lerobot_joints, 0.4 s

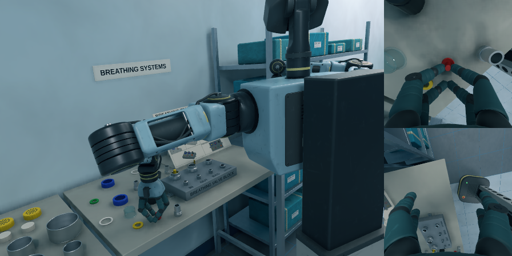R joints 102 61 -89 112 -80 98 45, 434 -241 236, 0 0 -100, -99 -13 0, 112, tips 19 -66 131, 19 66 131, -19 66 131, -19 -66 131. L joints 91 108 -119 131 -109 69 -97, 275 400 25, 0 0 -100, -56 -83 0, 8, tips 18 12 131, 19 -13 131, -19 -7 130, -19 5 131. Torso joints 727. Base. Camera -528 543 525, 90 -34 -25, -38 -92 -9
{"right_j1.pos": 102.0, "right_j2.pos": 60.8, "right_j3.pos": -89.2, "right_j4.pos": 112.1, "right_j5.pos": -80.3, "right_j6.pos": 98.2, "right_j7.pos": 44.7, "right_grip.pos": 100, "right_thumb_x.pos": 18.6, "right_thumb_y.pos": -65.9, "right_thumb_z.pos": 131.1, "right_index_x.pos": 18.6, "right_index_y.pos": 65.7, "right_index_z.pos": 131.2, "right_middle_x.pos": -18.6, "right_middle_y.pos": 65.7, "right_middle_z.pos": 131.2, "right_ring_x.pos": -18.6, "right_ring_y.pos": -65.7, "right_ring_z.pos": 131.2, "left_j1.pos": 90.9, "left_j2.pos": 107.8, "left_j3.pos": -118.8, "left_j4.pos": 131.3, "left_j5.pos": -109.5, "left_j6.pos": 69.3, "left_j7.pos": -96.7, "left_grip.pos": 7, "left_thumb_x.pos": 18.4, "left_thumb_y.pos": 11.6, "left_thumb_z.pos": 130.6, "left_index_x.pos": 18.6, "left_index_y.pos": -12.5, "left_index_z.pos": 130.8, "left_middle_x.pos": -18.6, "left_middle_y.pos": -7.1, "left_middle_z.pos": 130.4, "left_ring_x.pos": -18.6, "left_ring_y.pos": 5.2, "left_ring_z.pos": 130.8, "t1.pos": 727.1, "forward.pos": 0.0, "left.pos": 0.0, "turn_left.pos": 0.0}

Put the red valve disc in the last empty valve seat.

{"right_j1.pos": 102.0, "right_j2.pos": 60.8, "right_j3.pos": -89.2, "right_j4.pos": 112.0, "right_j5.pos": -80.4, "right_j6.pos": 98.1, "right_j7.pos": 44.6, "right_grip.pos": 100, "right_thumb_x.pos": 18.6, "right_thumb_y.pos": -65.8, "right_thumb_z.pos": 131.2, "right_index_x.pos": 18.6, "right_index_y.pos": 65.7, "right_index_z.pos": 131.2, "right_middle_x.pos": -18.6, "right_middle_y.pos": 65.7, "right_middle_z.pos": 131.2, "right_ring_x.pos": -18.6, "right_ring_y.pos": -65.7, "right_ring_z.pos": 131.2, "left_j1.pos": 92.6, "left_j2.pos": 104.7, "left_j3.pos": -115.2, "left_j4.pos": 132.7, "left_j5.pos": -106.2, "left_j6.pos": 73.8, "left_j7.pos": -94.8, "left_grip.pos": 0, "left_thumb_x.pos": 18.4, "left_thumb_y.pos": 7.2, "left_thumb_z.pos": 128.8, "left_index_x.pos": 18.6, "left_index_y.pos": -6.0, "left_index_z.pos": 128.1, "left_middle_x.pos": -18.6, "left_middle_y.pos": -1.6, "left_middle_z.pos": 127.7, "left_ring_x.pos": -18.6, "left_ring_y.pos": -1.0, "left_ring_z.pos": 128.3, "t1.pos": 727.1, "forward.pos": 0.1, "left.pos": 0.1, "turn_left.pos": 0.0}
